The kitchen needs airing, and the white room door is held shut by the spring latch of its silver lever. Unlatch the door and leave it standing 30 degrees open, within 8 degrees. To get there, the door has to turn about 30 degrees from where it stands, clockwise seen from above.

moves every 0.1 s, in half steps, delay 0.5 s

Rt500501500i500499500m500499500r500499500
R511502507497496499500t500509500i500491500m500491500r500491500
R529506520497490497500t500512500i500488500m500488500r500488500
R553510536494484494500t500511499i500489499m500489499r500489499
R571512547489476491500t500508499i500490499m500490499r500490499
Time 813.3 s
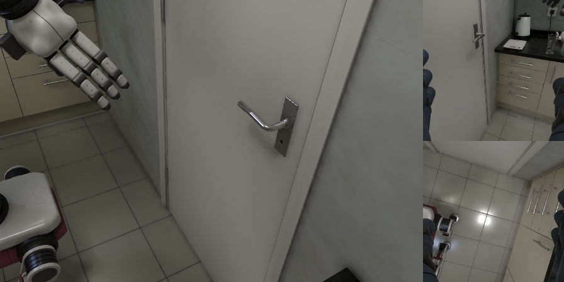C540 R454581379536590525576487437126t500425645i523574647m500574647r477574647e392480413 L406590489580507440440509421126t500576645i523426647m500426647r477426647e350509542

R582516556486472488500t500507500i500489500m500489500r500489500
R588518561487468485500t500506500i500488500m500488500r500488500e535524512
R590520560487466485500t500507500i500488500m500488500r500488500e538512488
R587520557485466486500t500507500i500488500m500488500r500488500e540514488
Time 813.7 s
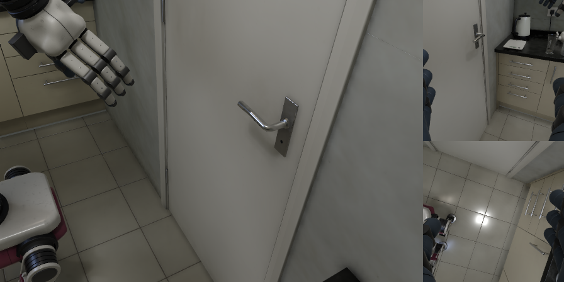C540 R460582383536590525580484442109t500435645i523562647m500562647r477562647e395482415 L406590489580507440440509421126t500576645i523426647m500426647r477426647e350509542

R584520556485466486500t500508499i500488500m500488500r500488500
R580520555485466486500t500509499i500488500m500488500r500488500
R575522552487466485500t500510500i500489500m500489500r500489500
R571524547487466485500t500511500i500495500m500495500r500495500
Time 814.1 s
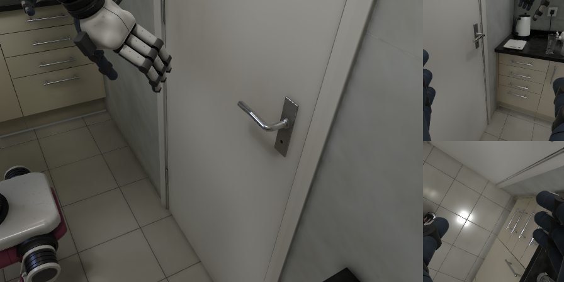C540 R478586396538589524589471464088t500443645i523548647m500548647r477548647e403487417 L406590490580507440440509421126t500576645i523426647m500426647r477426647e350509542

R567526542485466484500t500511500i500496500m500496500r500496500
R563526541485466484500t500511500
R558526539485466486500t500503500i500497500m500497500r500497500
R555526535485466486500t500513498i500492499m500492499r500492499
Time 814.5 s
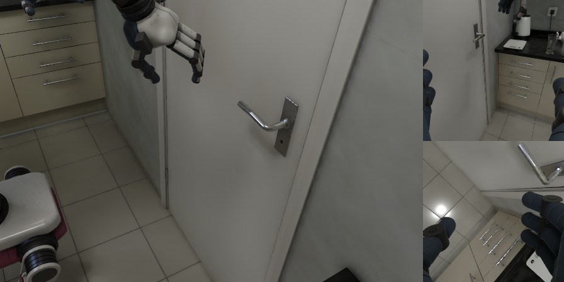C540 R495591407540588524591461491065t500451645i523535647m500535647r477535647e412493419 L406591490580507440440509421126t500576645i523426647m500426647r477426647e350509542

R549528531487468485500t500505500i500499500m500499500r500499500
R544528528487470485500t500510498i500497499m500497499r500497499
R536524522490476488500t500500501i500504500m500504500r500504500e527526492
R531522518494484494500e523524493
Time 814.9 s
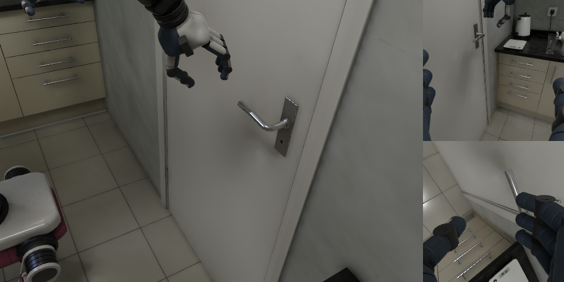C540 R508596416543587525586452518051t500462645i523531647m500531647r477531647e420502421 L406590490580507440440509421126t500576645i523426647m500426647r477426647e350509542

R521514512497492497500e516518497
R508508506
hold
hold
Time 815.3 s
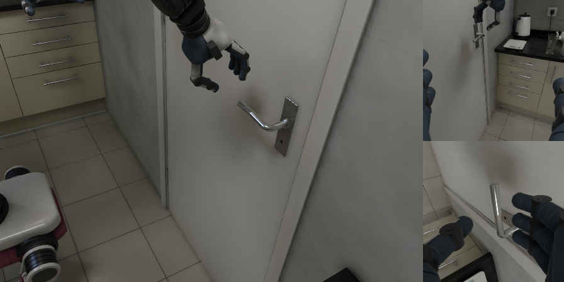C540 R518602422545585527575448540040t500470644i523528646m500528646r477528646e426509421 L406590489580507440440509421126t500576645i523426647m500426647r477426647e350509542

hold
Re504490484
Re509480462
Re511474448
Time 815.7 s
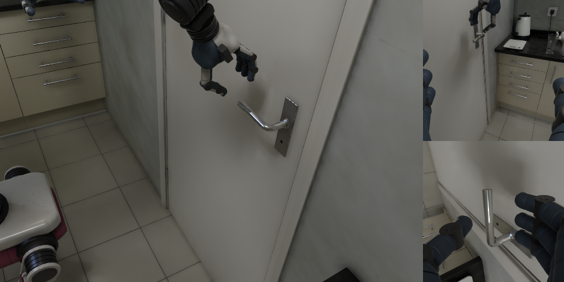C540 R520604424545585527573447544046t500467645i523531646m500531646r477531646e428511420 L406590489580507440440509421126t500576645i523426647m500426647r477426647e350509542

Re512476444
Re513480446
R508510500501500497500e517496455
R521528494e527518465
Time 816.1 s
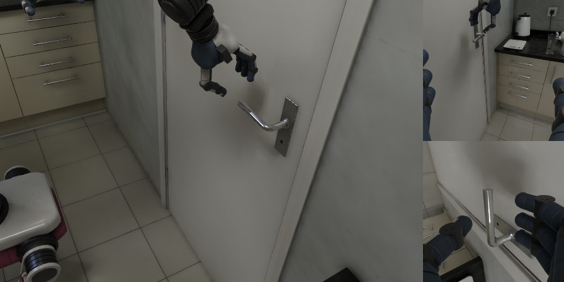C540 R520604424545585527573447543046t500467645i523531646m500531646r477531646e429509417 L406591490580507440440509421126t500576645i523426647m500426647r477426647e350509542

R533552492503502495500e541538462
R539570492506502492500e550554451
R538580495506502492500e551564447
R532584496504502492500e547570448
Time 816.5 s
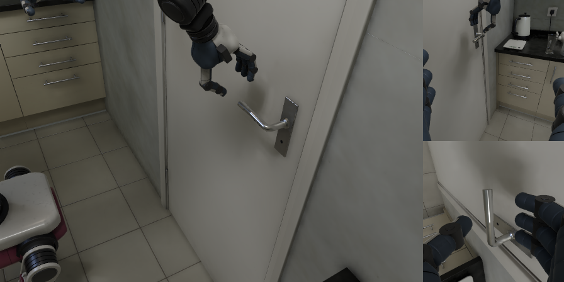C540 R521605424546584527572446543046t500467645i523531646m500531646r477531646e432506406 L406590489580507440440509421126t500576645i523426647m500426647r477426647e350509542

R523574499e538566461
R515564500501500497500e527556473
R509552501501500497500e521548481
R505544503
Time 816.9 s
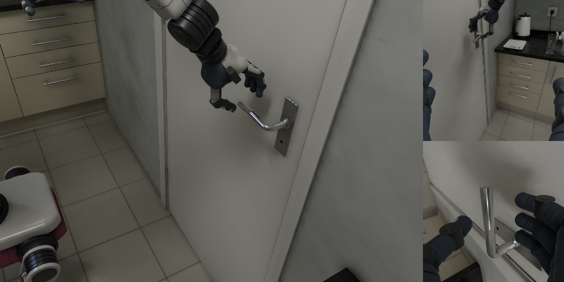C540 R528618422550582529571442541046t500467645i523531646m500531646r477531646e442516397 L406591489580507440440509421126t500576645i523426647m500426647r477426647e350509542

R504536499497500497500
R505530494489500493500
R506524492480500489500
R507524487472500485500e506522494
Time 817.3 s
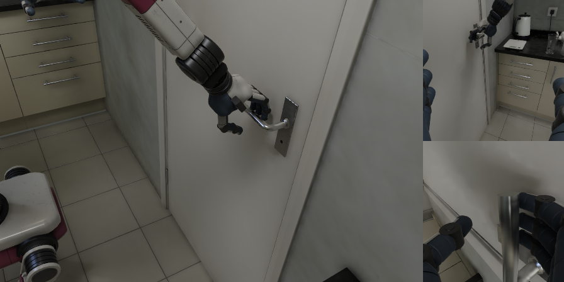C540 R532632422552580530569440540046t500467645i523531646m500531646r477531646e448528392 L406590489580507440440509421126t500576645i523426647m500426647r477426647e350509542

R508526485467500481500e507526489
R511526482466500479500i500499501m500498501e507530502
R512526479467500481500r500499501e503530518
R512524477465500481500e502532533
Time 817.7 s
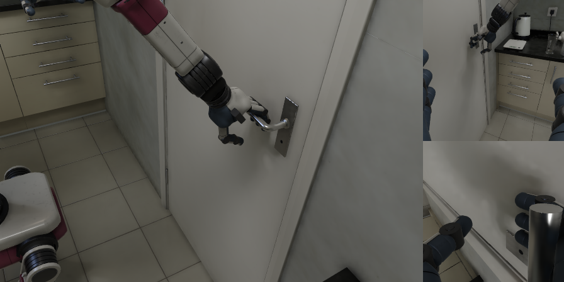C540 R533638421556579524567440544047t500467645i523531646m500532646r477531646e450534390 L406590489580507440440509421126t500576645i523426647m500426647r477426647e350509542

R513522475465500482500i500498500
R515522474464500480500m500497500
R515520472467500481500i500497500
R510518472469500482500
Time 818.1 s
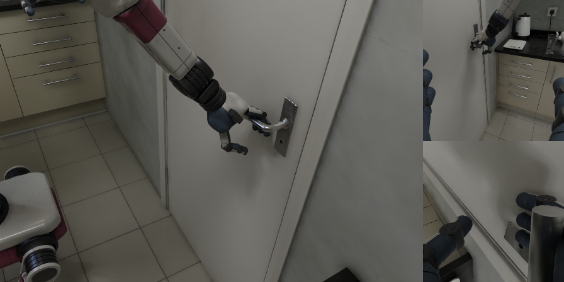C540 R536642417566574506559443558047t500467645i523532647m500532647r477531646e451539391 L405590489580507440440509421126t500576645i523426647m500426647r477426647e350509542

R497516470475504487500
R478514469483506493500
R454510466492510496500m500497499r500500499
R434510462497512499500i500496499
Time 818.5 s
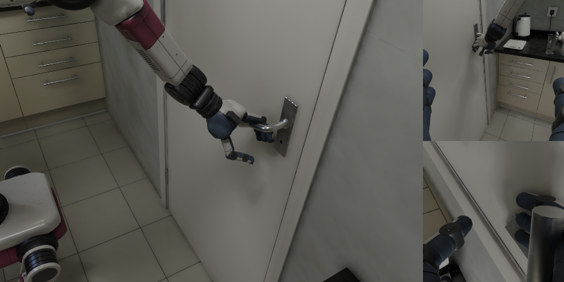C540 R538644413576564489551451571047t500467645i523532647m500532647r477531647e450545398 L405590490580507440440509421126t500576645i523426647m500426647r477426647e350509542

R415508463503516501500m500497499
R401508466508520506500
R394506474514522510500m500498500
R390502482519522513500
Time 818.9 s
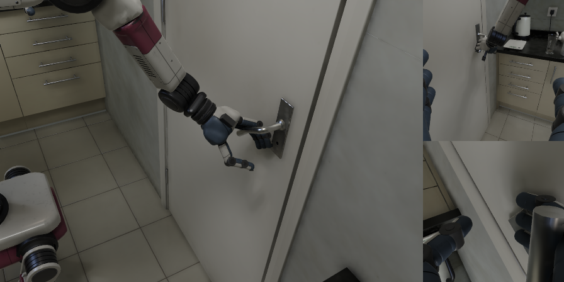C540 R534645408579557478552457574046t500467645i523532647m500532647r477531647e449545402 L406590490580507440440509421126t500576645i523426647m500426647r477426647e350509542

R390500490523524514500
R394500495528524515500i500498501
R398498500528522515500m500499501
R398496502528522515500i500499501
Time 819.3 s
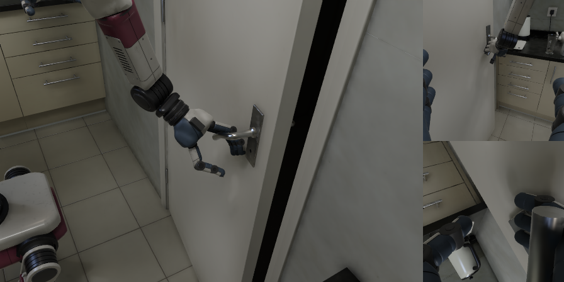C540 R514645402573562472563455564045t500467645i523530646m500530646r477531646e448536399 L406590490580507440440509421126t500576645i523426647m500426647r477426647e350509542

R399496504527522513500i500499500
R401496505524520509500
R410496507519518507500r500500501
R422498505513516507500m500499500
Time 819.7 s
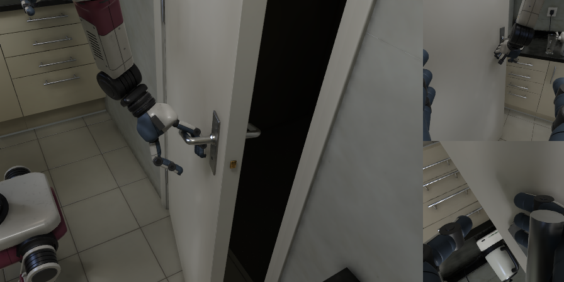C540 R492644402562574474576451543045t500467645i523530647m500530646r477531646e447526391 L406590489580507440440509421126t500576645i523426647m500426647r477426647e350509542

R436500503508514504500i500500499
R448502501503510503500
R461500502503508501500i500501500
R478496503504506501500r500502500
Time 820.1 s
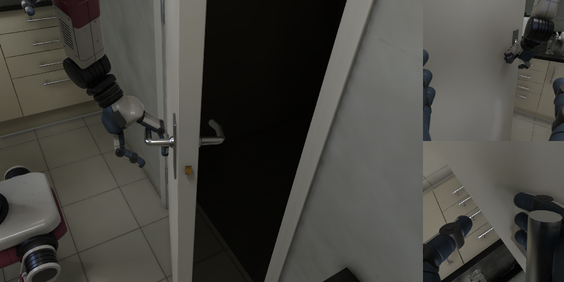C540 R472642404554582480584451523045t500467645i523530647m500531647r477531646e446522383 L406590489580507440440509421126t500576645i523426647m500426647r477426647e350509542

R487482504509504501500m500501500r500503500
R489464505513502500500
R488444508513500500500m500502500r500503500
R487428512r500501500
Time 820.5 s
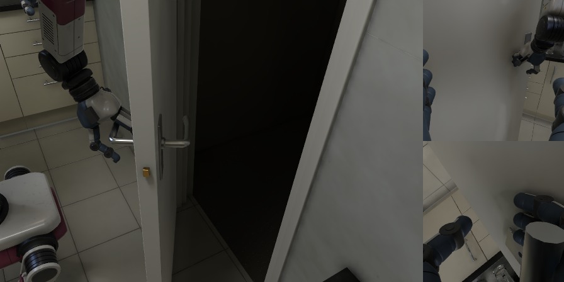C540 R460642405551584479586451514044t500467645i523530646m500529647r477529647e447523383 L405590489580507440440509421126t500576645i523426647m500426647r477426647e350509542

R488418514
R486416515r500499500
R485424513
R485440511
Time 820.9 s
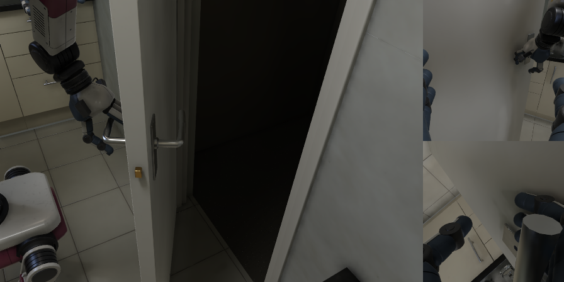C540 R458634406550585485587451509045t500467645i523531647m500530647r477531647e444517377 L406590489580507440440509421126t500576645i523426647m500426647r477426647e350509542

R490462507
hold
R500498500
hold
